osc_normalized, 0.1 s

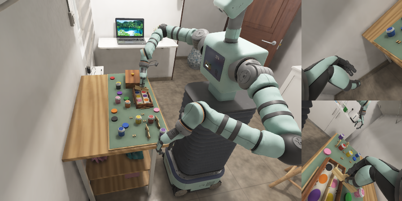R 445 -166 126, 10 3 -99, 34 94 7, 0, tips 13 32 105, 20 45 106, 5 45 105. L 443 351 147, 0 0 -100, -98 -20 0, 21, tips 13 -23 105, 20 -56 106, 5 -56 105. Base. Camera 617 729 695, -20 -77 -60, -98 21 6

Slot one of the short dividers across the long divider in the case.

[-0.006, -0.070, -0.017, 0.002, -0.009, 0.113, 1.00, 0.000, 0.000, 0.000, 0.000, 0.000, 0.000, 0.000, 0.000, 0.000, 0.000, 0.000, 0.000, 0.000, 0.000, 0.000, 0.49, 0.000, 0.000, 0.000, 0.000, 0.000, 0.000, 0.000, 0.000, 0.000, 0.000, 0.000, 0.000]
